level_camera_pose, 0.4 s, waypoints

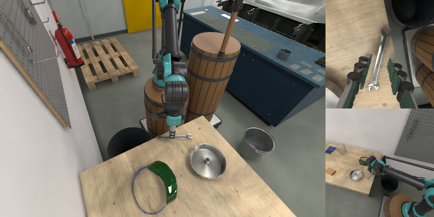R 51 614 392, 0 100 1, -3 -1 100, 34. Camera 659, 1 75 66, 100 -2 0
R513653348500600501497499600034

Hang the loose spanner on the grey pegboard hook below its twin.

R512660348500600500497500600034
